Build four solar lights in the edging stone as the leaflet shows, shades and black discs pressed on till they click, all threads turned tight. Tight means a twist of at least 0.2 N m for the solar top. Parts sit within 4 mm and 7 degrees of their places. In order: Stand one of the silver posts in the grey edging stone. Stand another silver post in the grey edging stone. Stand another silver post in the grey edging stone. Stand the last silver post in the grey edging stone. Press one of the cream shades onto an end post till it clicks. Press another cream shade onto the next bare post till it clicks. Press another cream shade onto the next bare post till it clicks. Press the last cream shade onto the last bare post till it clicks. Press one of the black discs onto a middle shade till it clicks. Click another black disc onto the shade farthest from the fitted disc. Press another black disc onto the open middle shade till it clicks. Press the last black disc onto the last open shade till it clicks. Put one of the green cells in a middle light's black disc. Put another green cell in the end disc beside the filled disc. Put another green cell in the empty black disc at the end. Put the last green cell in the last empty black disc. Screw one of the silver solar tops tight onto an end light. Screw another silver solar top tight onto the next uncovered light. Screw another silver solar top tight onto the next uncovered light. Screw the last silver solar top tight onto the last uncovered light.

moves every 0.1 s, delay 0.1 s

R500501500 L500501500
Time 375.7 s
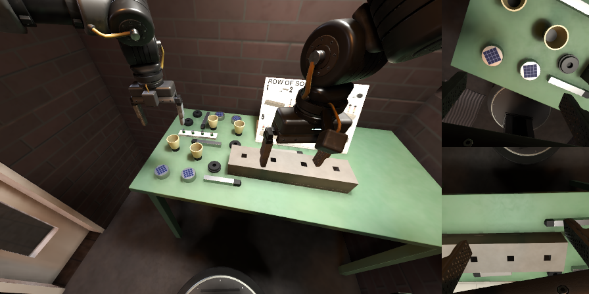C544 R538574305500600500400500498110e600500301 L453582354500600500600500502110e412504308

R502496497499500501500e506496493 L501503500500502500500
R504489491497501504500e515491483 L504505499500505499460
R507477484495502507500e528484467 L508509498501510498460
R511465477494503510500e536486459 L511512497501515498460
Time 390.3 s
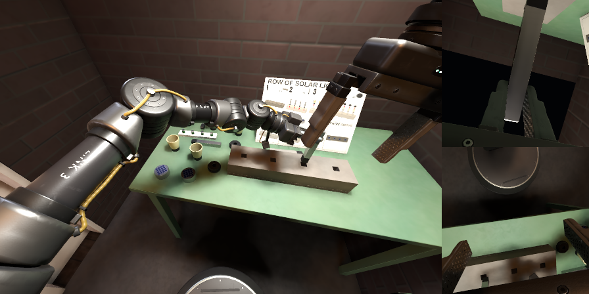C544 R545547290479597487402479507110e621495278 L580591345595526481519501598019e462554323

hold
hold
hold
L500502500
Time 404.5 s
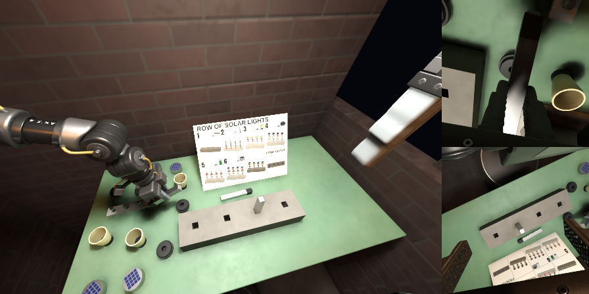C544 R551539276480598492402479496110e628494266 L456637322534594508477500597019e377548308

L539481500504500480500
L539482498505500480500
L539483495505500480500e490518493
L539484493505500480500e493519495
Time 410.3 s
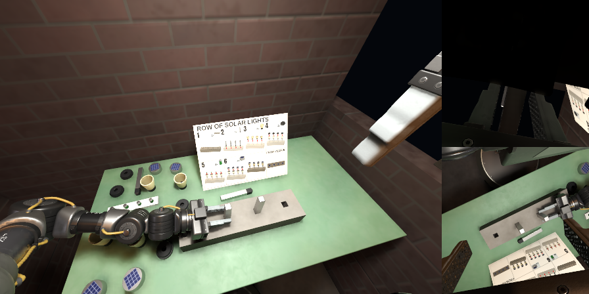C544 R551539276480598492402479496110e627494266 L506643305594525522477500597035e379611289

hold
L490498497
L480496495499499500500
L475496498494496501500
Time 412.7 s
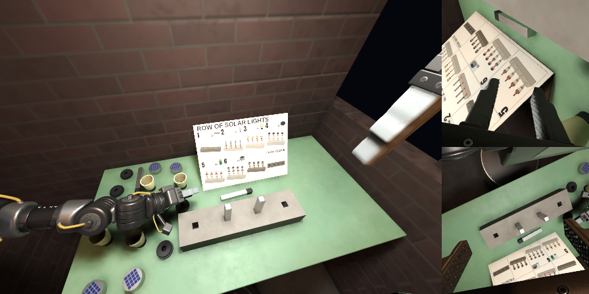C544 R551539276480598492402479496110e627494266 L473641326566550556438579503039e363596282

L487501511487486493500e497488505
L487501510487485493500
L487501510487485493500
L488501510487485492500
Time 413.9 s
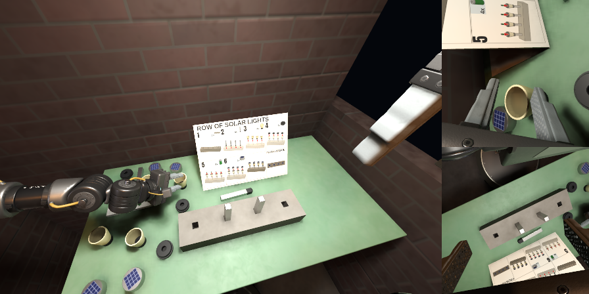C544 R551539276480598492402479496110e627494266 L457641339547564561488573433039e361583287

L486502510488485492500e502482508
L486503509488484493500e500484508
L486502509488484493500e502484508
L486502509488484493500
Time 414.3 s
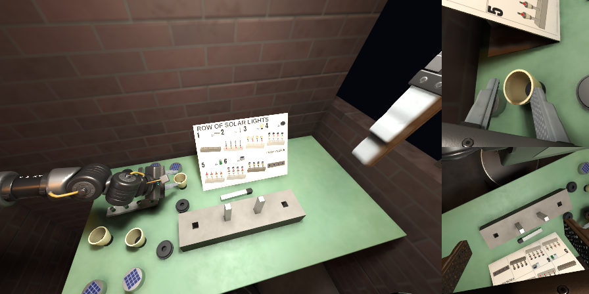C544 R551539276480598492402479496110e627494266 L452642343541569560511561422039e361577290

L485502510488484493500
L485503509488484493500
L485502509488484493500
L486502508488483494500
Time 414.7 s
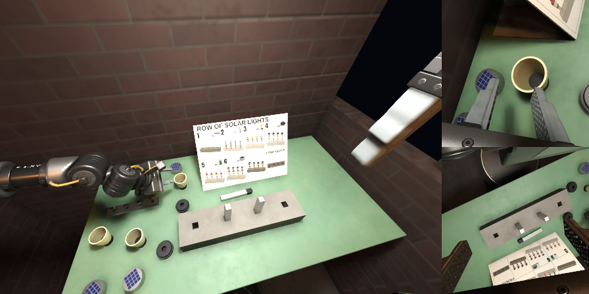C544 R551539276480598492402479496110e627494266 L446643346535575556534546418039e361573292

L485502509488483494500
L485503509488483494500
L484503509488483494500
L484503509489483495500
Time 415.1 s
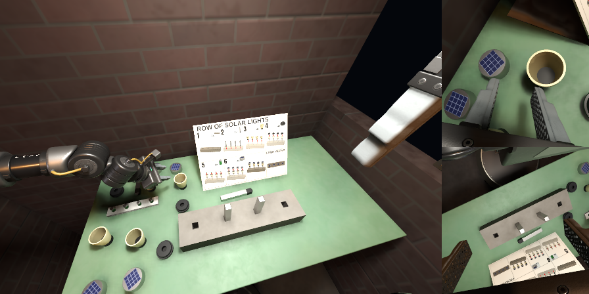C544 R551539276480598492402479496110e627494266 L441643349530580552554531421039e362569294

L483502509489483495500
L483503509489483496500
L484503508489483496500e505490507
L483503508489483496500e506488507
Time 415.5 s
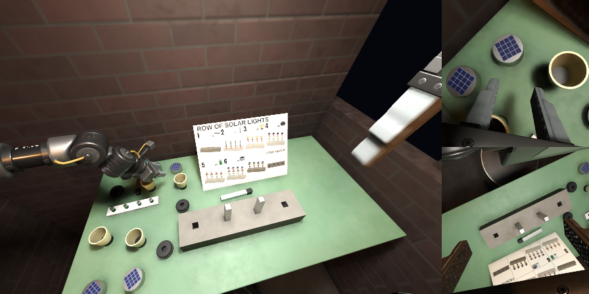C544 R551539276480598492402479496110e627494266 L433644353523587544575514435039e364566296

L482503509488482496500e506491507
L481503509488482497500e506494507
L481504508489482498500e506495507
L481503509489482498500
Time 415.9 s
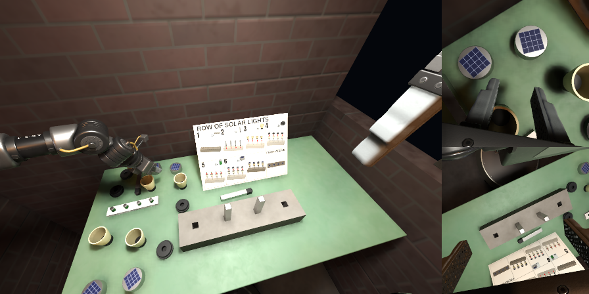C544 R551539276480598492402479496110e627494266 L426645357517592535589501454039e366563298

L481503508489482498500
L480504508489482499500
L479504508489482500500
L478505508489482500500
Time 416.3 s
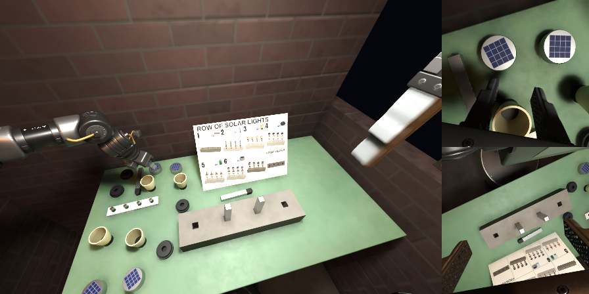C544 R551539276480598492402479496110e627494266 L418646360511596524597494478039e369562302

L477505508489482501500
L476506508489482501500
L475506508489482502500
L474509507489483503500
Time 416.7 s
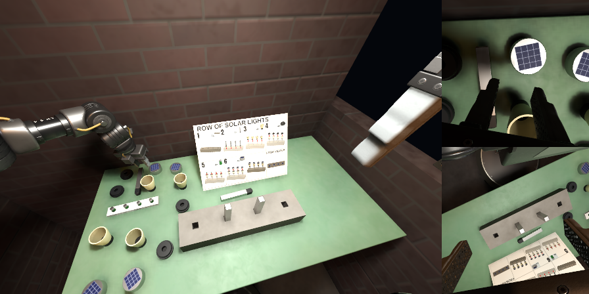C544 R551539276480598492402479496110e627494266 L408648363505599511600494504039e374562306

L476510506490484503500e519496516
L481512504492486503500e518496515
L487510504494490503500e515497511
Re499501499 L494508501e510501507
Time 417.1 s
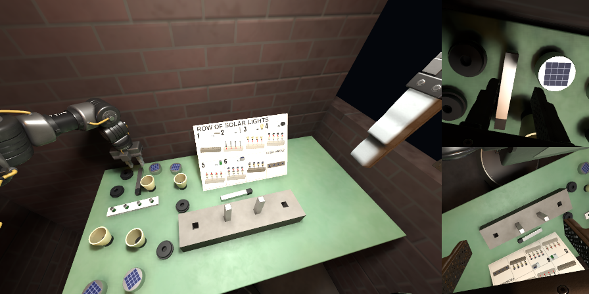C544 R551539276480598492402479496110e627494266 L401651365501600501598499520039e381561311

L497503500499498501500
hold
hold
hold
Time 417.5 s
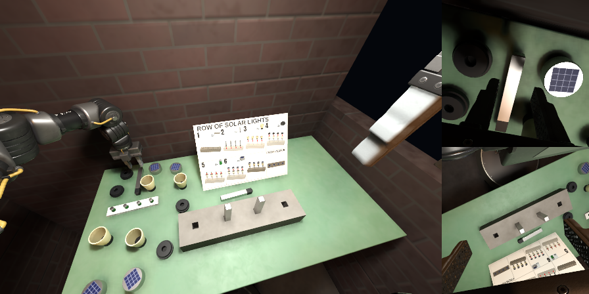C544 R551539276480598492402479496110e627494266 L401652365500600500598500522039e382561312

L500509500
L499518500
L498526499500499500500
L498528500
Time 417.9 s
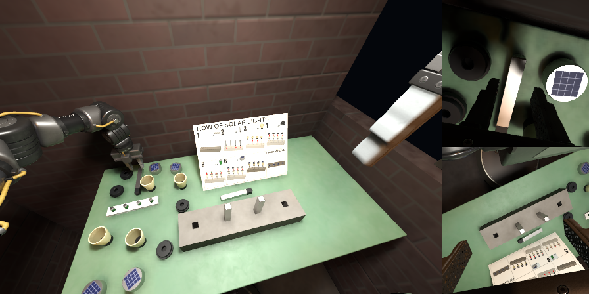C544 R551539276480598492402479496110e627494266 L400658365500600500597500523039e382565312

L500526500
L501522500
L501517500
L500513499500500500461
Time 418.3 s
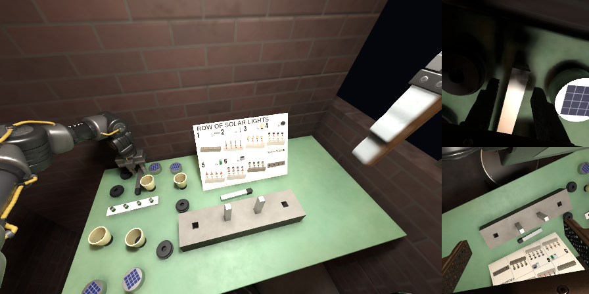C544 R551539276480598492402479496110e627494266 L400667365500600500597500523039e384570313

L499508500
hold
hold
L501501500
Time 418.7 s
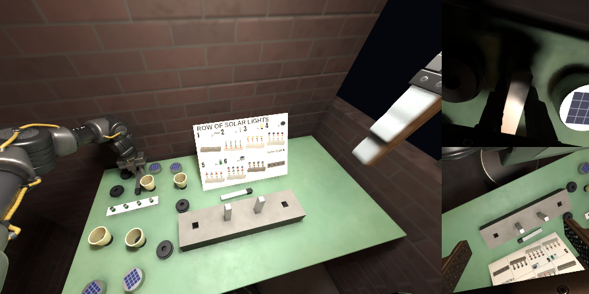C544 R551539276480598492402479496110e627494266 L400668365500600500597500523019e385572313

hold
hold
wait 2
L500492500501501499500
L501482500503503497500
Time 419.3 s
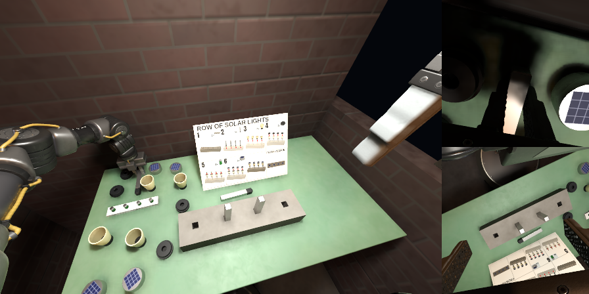C544 R551539276480598492402479496110e627494266 L400667365501600501598499522019e384571312

L503472501506507493500
L505468500508510490500e469480479
L507465499510513488500e466480475
L509465498511514488500e467483472
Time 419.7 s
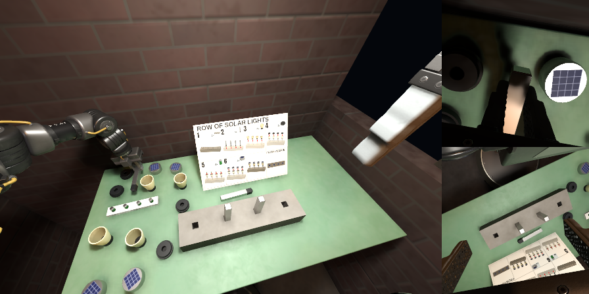C544 R551539276480598492402479496110e627494266 L402655365512599510599487510019e373564305

L513466495512514488500e468487472
L516467493512514489500
L520469489512514489500
L523473486512514489500
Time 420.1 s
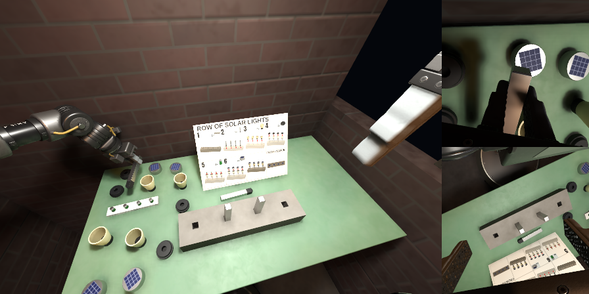C544 R551539276480598492402479496110e627494266 L408642363530593522595472487019e362560294

L525477483511514490500
L527479482512514490500
L528482480512514490500
L529484478513515490500
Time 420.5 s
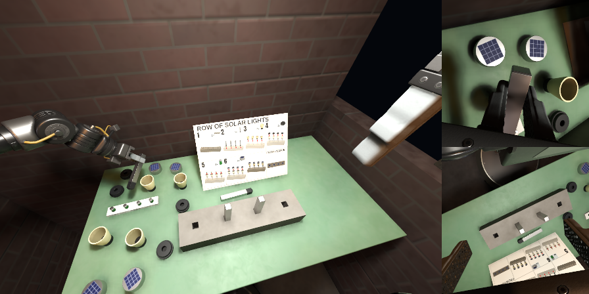C544 R551539276480598492402479496110e627494266 L419633355547583529586464464019e354561284

L529485477513514491500
L530487475513514491500
L531488474513514490500
L532489474514514490500e492506483
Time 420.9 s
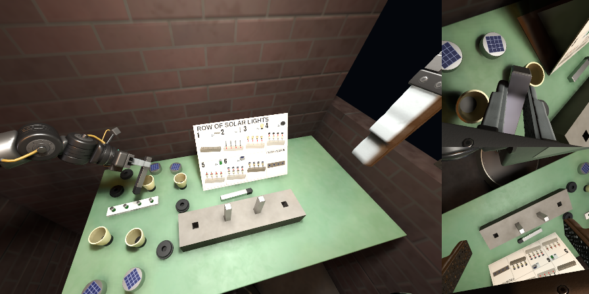C544 R551539276480598492402479496110e627494266 L432626345565569533570463439019e349563275

L532490473514513490500e493505484
L532490472514513490500
L532491471514513490500
L532491471514512490500
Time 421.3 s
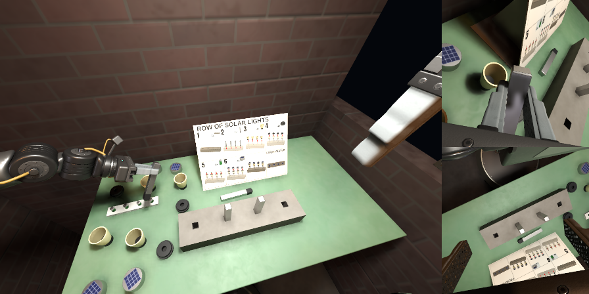C544 R551539276480598492402479496110e627494266 L443623335577555532556468423019e347566269

L533492470515511490500
L533492469515511489500
L534493467515511489500
L534493466514510488500
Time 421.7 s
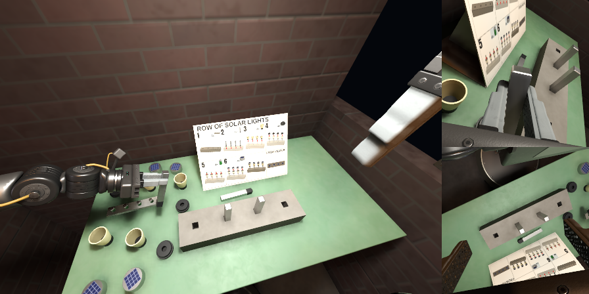C544 R551539276480598492402479496110e627494266 L458619321589535529537480409019e347572267

L535493464514509488500
L536494463515508487500
L537496462515506486500e511530507
L536499463514505486500
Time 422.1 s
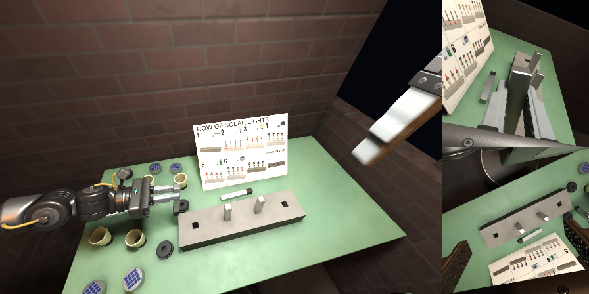C544 R551539276480598492402479496110e627494266 L473616306596513524525493403019e350582268

L528505470511503488500
L519509479508502491500
L509508490504501495500
hold
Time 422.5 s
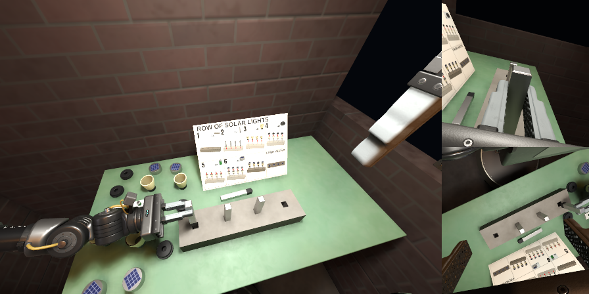C544 R551539276480598492402479496110e627494266 L479619299597500522522500403019e355594270

L500502499
hold
hold
L500502500
L500504501
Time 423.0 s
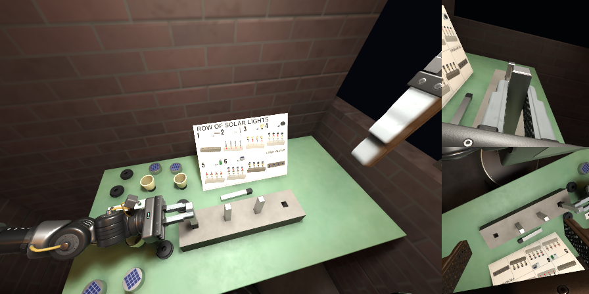C544 R551539276480598492402479496110e627494266 L479619299597500522522500403019e355594270

L499507501
L499507501
L500507500
L500507500
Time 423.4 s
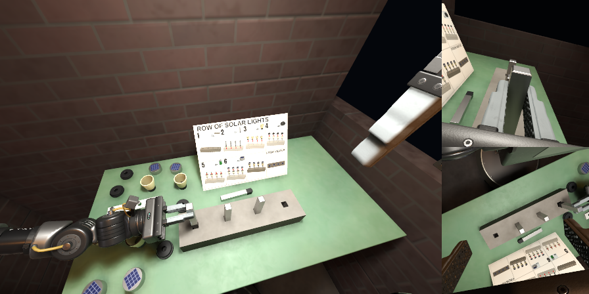C544 R551539276480598492402479496110e627494266 L479621299598500522522500402019e355595270

L500508500
L500507500
L500507499
L500507500
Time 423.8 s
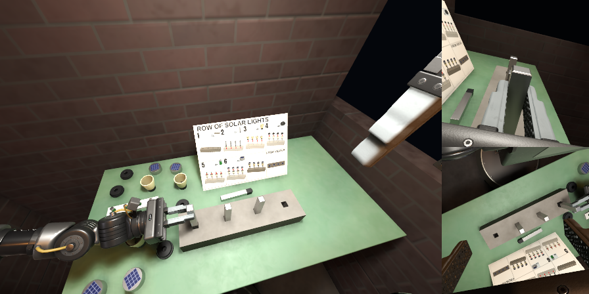C544 R551539276480598492402479496110e627494266 L479624299598500522522500402019e356596269

L500506500
L500504500
hold
hold
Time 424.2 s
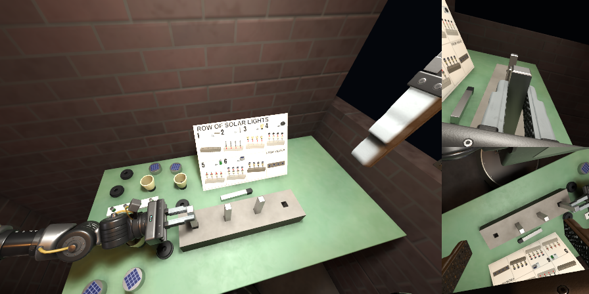C544 R551539276480598492402479496110e627494266 L479625299597500522522500403019e356597269

hold
L500508500
L501516500
L501520499
L500519500
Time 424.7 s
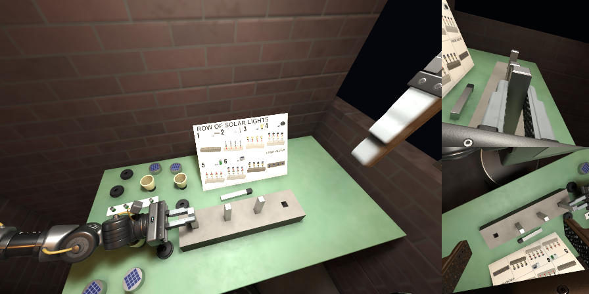C544 R551539276480598492402479496110e627494266 L479630299598500522522500402019e357599269

L500515500
L500513500
L500511500
L500509500
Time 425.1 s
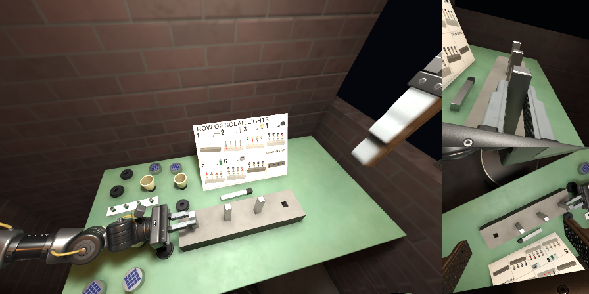C544 R551539276480598492402479496110e627494266 L479635299598500522522500402019e358602269

L500505499
hold
L500504500
hold
L500504500
L500503500500500500516
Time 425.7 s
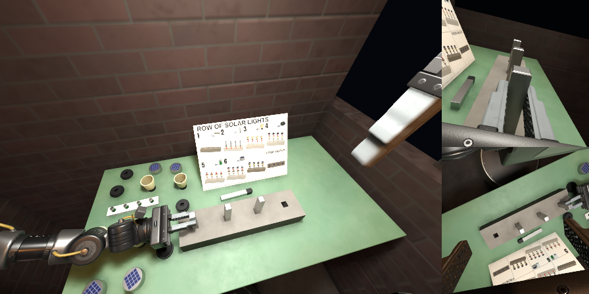C544 R551539276480598492402479496110e627494266 L479635299597499522522500403019e359602269

L500502500
L500501500
hold
hold
hold
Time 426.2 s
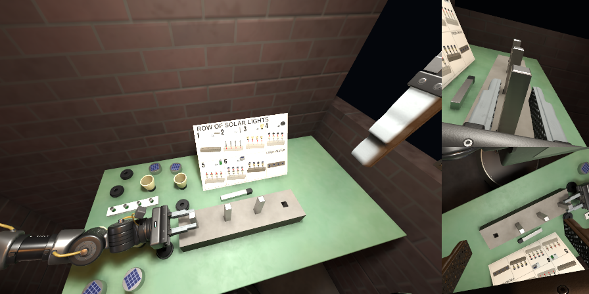C544 R551539276480598492402479496110e627494266 L479635299597500522522500403035e359602269

L500501500
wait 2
R496509506499503500500 L490501497e494492498
R491519513498507499460 L480501493499500500539
R486532523496512498460 L472499484495496500500
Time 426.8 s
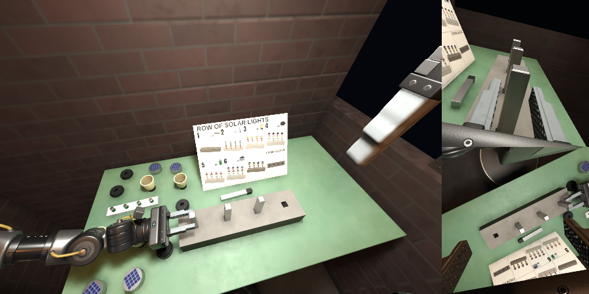C544 R548543280480598491402480502110e626494269 L474635297597500523523500403035e356600268

R482541530495515498460 L468497477490492500500
R480548532495517498500 L458498477487490501500
R480550532496518497460e480511539 L449499483487491504500
R481551531497518497460e477512538 L443500490488493507500
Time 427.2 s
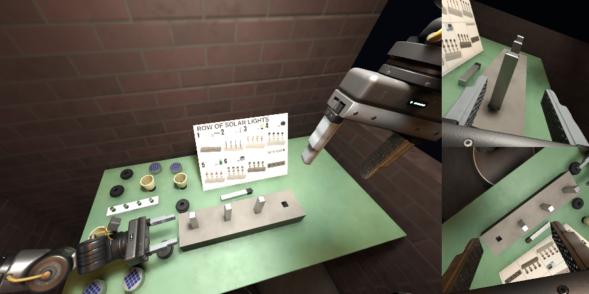C544 R542559291481598489404484523067e619498285 L459634290594507533534486407074e347589252

R481551530497518497472e476514538 L442501494489496509500
R481551530497517497500 L442503496490498511500
R482552530498517496500 L441504497491499514500
R483552529499518496500 L441505498493501516500
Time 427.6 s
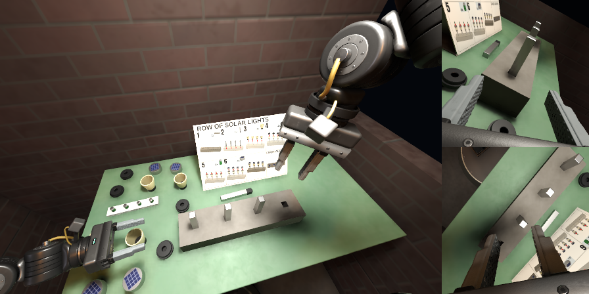C544 R534579302484598488411491545039e609505300 L436635288590525535541479411074e340568237

R483554529499518496500 L440506498494502518500
R483553528499518496500 L443506498496503519500
R484554528500518496500e469528529 L445507499497504520500
R484555527500518495500 L446507500498504520500
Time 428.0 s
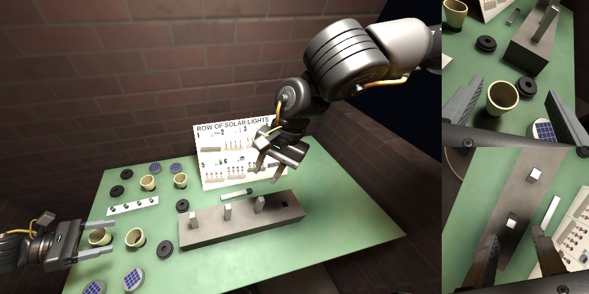C544 R527600313487599489425497566039e597517314 L413636287582550530543484411074e340553225

R484555527501518495500 L447507500499504520500
R484555526501517495500 L449508500500504520500e503489487
R485555525502517495500 L454509501501505520500
R486555524502518495500 L465510502501504516500
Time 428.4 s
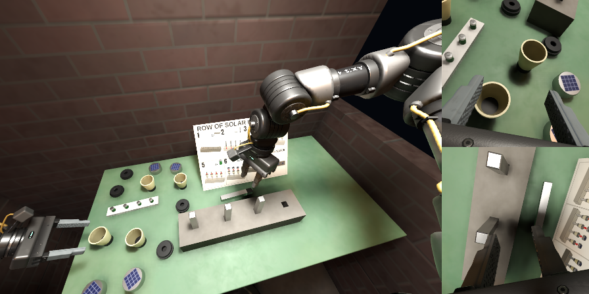C544 R520624325492599493445502583039e584531324 L391639287565572526540496408074e341547220

R486556524503518495500 L476510503501503512500
R487557524504518495500 L488507502
R488556521504517495500e468536509 L496504501500501503500
R491546516504514496500
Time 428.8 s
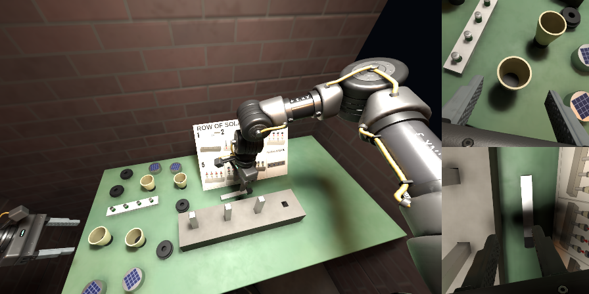C544 R516643332497600497464502593039e572546329 L386641287560576525539500408074e341547220

R495534510504510497500 L501501500
R498518505
R500507502501502499500
hold
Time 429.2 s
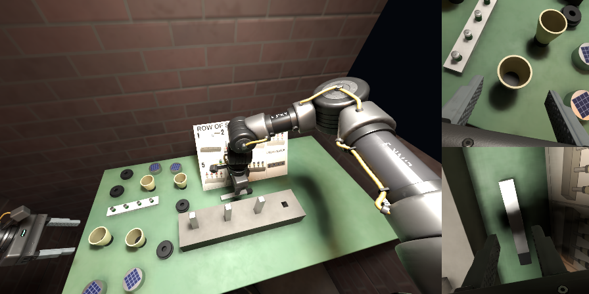C544 R514652335500600500473501596039e566553330 L386641288559577525538500408074e341547221

hold
R500501500
R500506500
R500513499
R500522499
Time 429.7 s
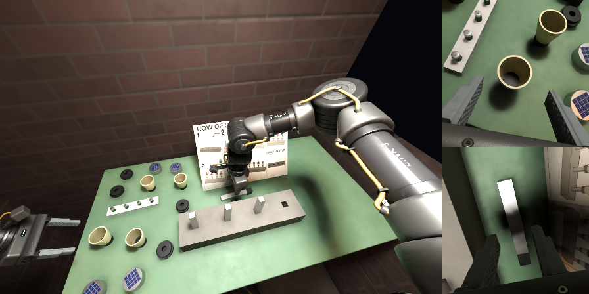C544 R514655335501600500473500596039e566554330 L386641288559577525539500408074e341547221

R500527499
R500529500
R499525500500500501500
R500520500
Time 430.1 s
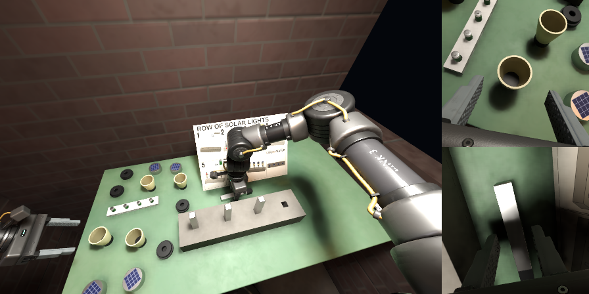C544 R514665335500600499473501596039e565562330 L386641288559577525539500408074e341547221

R500515500
R500510500501500500461
R500506500
hold
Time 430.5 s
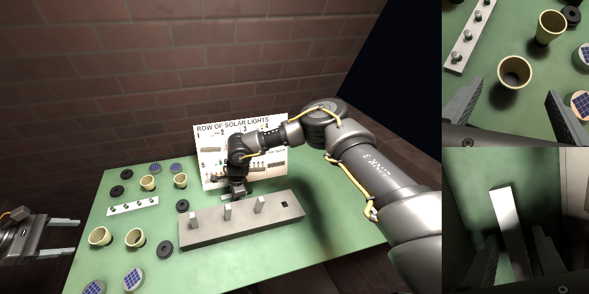C544 R514669335500600500473500596021e564565329 L386641288559577525539500408074e341547221

hold
hold
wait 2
R500493500499500501500
R499486500499500504500
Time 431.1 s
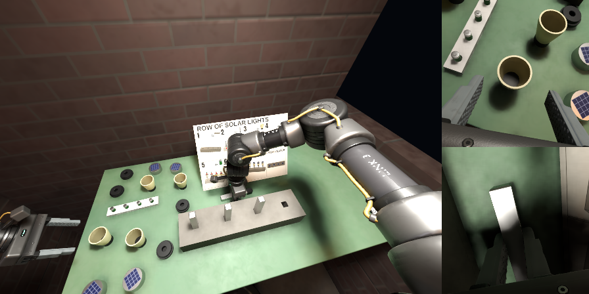C544 R514668335500600500473500596019e565565329 L386641288559577525539500408074e341547221

R499480501497500509500
R501479501495500514500
R502477503494500518500
R504476504494500520500
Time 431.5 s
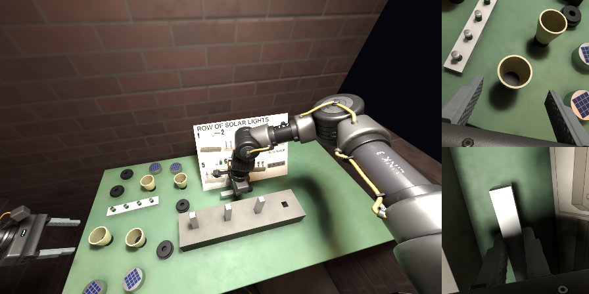C544 R514660335487599496473501596019e578561329 L386642288559577525538500408074e341547221

R506476504494500520500
R507476504494500519500
R509476504494500519500
R511476504494500520500
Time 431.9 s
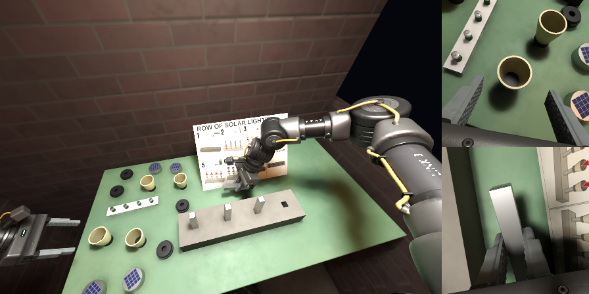C544 R516649337458590487473501596019e598561324 L386641288559577525538500408074e341547221

R514476503494500520500
R516476502494501519500
R518476501494501519500
R520476500494501519500
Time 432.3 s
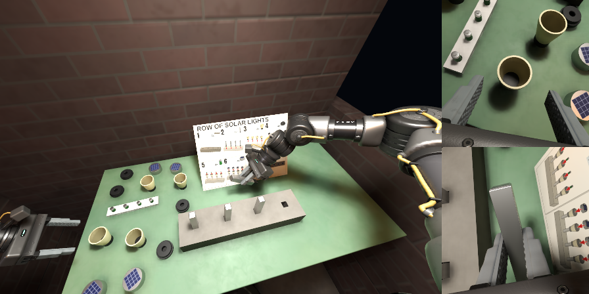C544 R522639338436575481473501596019e614564315 L386641288559577525538500408074e340547221

R523477497494501520500
R524478495495501519500
R527479492495501519500
R528480489495501519500
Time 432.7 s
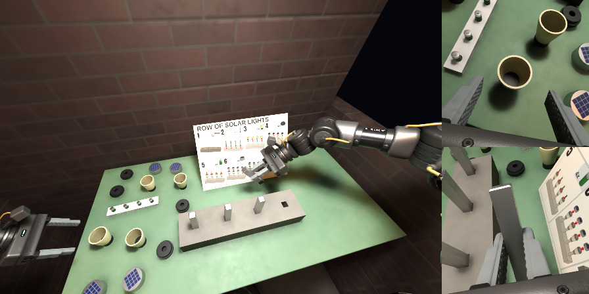C544 R530631337421557478474501597019e628568304 L386641288559577525538500408074e340547221

R531484486494501520500
R532486483495501520500
R535490479495501520500
R535493476495501520500
